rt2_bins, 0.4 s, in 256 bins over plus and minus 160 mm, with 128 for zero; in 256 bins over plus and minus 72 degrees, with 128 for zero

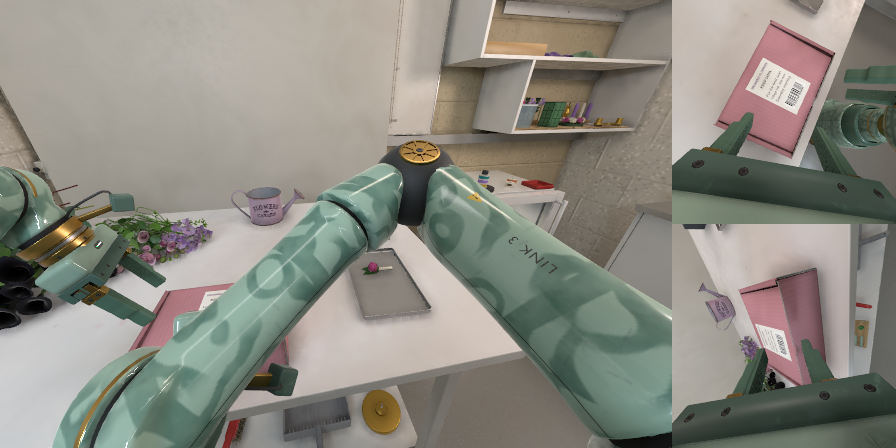R 456 15 1042, 77 -9 -63, -61 16 -77, 47. L 565 112 1077, -1 -48 -88, -100 1 1, 82. Base. Head -24 27. Camera 167 -37 1360, 81 -37 -45, -41 -91 0

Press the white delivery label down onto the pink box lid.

0 130 56 163 133 145 128 51 148 180 159 128 128 128 0 128 128 128 128 128
